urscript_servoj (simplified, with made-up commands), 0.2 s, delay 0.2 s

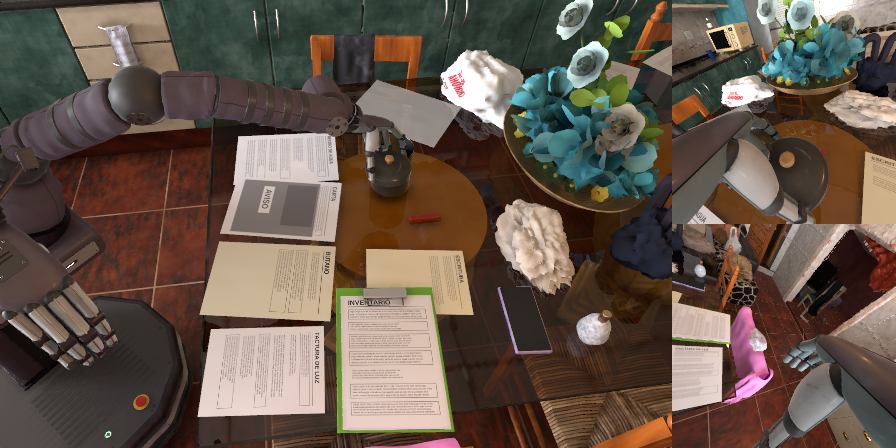R joints -33 20 14 99 -53 59 67, 562 49 417, 0 0 -100, 100 0 0, 114, tips 15 -24 137, 21 109 141, 4 109 141, -13 110 136, -28 111 118. L joints 14 49 -51 63 26 23 36, 601 757 168, 41 -5 -91, -12 -99 0, 72, tips 15 16 140, 14 -104 141, 7 -38 66, -9 -37 58, -23 -36 52. Torso joints 518. Camera 1023 10 968, -39 51 -77, 79 61 0
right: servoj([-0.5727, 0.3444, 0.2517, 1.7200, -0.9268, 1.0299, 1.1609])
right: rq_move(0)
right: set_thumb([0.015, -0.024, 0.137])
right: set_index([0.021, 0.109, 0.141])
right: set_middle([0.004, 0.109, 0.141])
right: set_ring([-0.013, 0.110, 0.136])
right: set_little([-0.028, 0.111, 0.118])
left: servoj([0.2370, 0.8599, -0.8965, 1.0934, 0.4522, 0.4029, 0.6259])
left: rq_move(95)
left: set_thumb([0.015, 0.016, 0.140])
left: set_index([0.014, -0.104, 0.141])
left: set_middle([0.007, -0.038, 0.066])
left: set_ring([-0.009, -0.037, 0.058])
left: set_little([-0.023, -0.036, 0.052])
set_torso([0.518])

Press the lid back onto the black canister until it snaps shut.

right: servoj([-0.5722, 0.3440, 0.2518, 1.7188, -0.9260, 1.0304, 1.1594])
left: servoj([0.4459, 0.9004, -0.8708, 0.8143, 0.4737, 0.5785, 0.6282])
left: rq_move(129)
left: set_thumb([0.016, -0.021, 0.143])
left: set_index([0.016, -0.062, 0.139])
